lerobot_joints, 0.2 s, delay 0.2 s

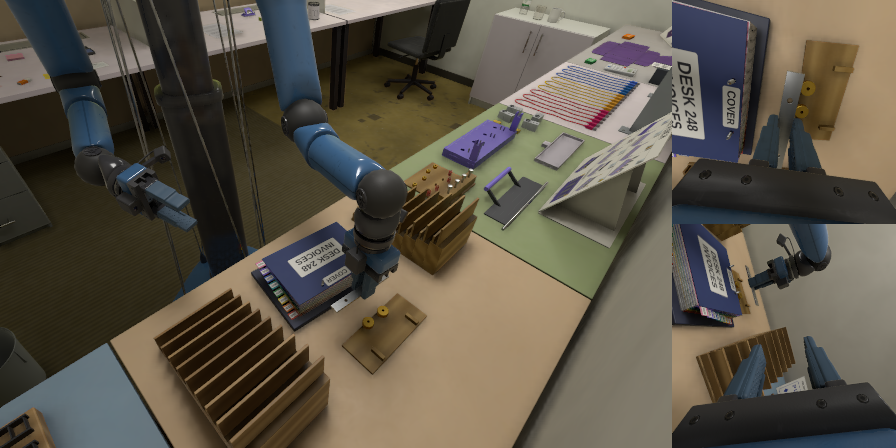R joints -11 -33 120 85 -32 10, 387 -39 208, 73 67 -10, 15 -2 99, 50. L joints 6 21 82 2 -102 -75, 565 259 97, 3 -3 -100, 94 35 1, 17. Torso joints 794. Base. Camera 936 42 656, -68 27 -68, 33 94 5
{"right_j1.pos": -10.7, "right_j2.pos": -33.5, "right_j3.pos": 120.1, "right_j4.pos": 84.5, "right_j5.pos": -31.7, "right_j6.pos": 9.7, "right_grip.pos": 53, "left_j1.pos": 6.1, "left_j2.pos": 21.1, "left_j3.pos": 82.1, "left_j4.pos": 2.1, "left_j5.pos": -102.0, "left_j6.pos": -75.1, "left_grip.pos": 18, "t1.pos": 794.4, "forward.pos": 0.0, "left.pos": 0.0, "turn_left.pos": 0.0}

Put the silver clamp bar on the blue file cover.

{"right_j1.pos": -10.7, "right_j2.pos": -33.5, "right_j3.pos": 120.1, "right_j4.pos": 84.5, "right_j5.pos": -31.7, "right_j6.pos": 9.7, "right_grip.pos": 53, "left_j1.pos": 4.5, "left_j2.pos": 16.9, "left_j3.pos": 88.3, "left_j4.pos": 0.4, "left_j5.pos": -104.7, "left_j6.pos": -75.7, "left_grip.pos": 0, "t1.pos": 794.5, "forward.pos": 0.0, "left.pos": -0.1, "turn_left.pos": 0.0}
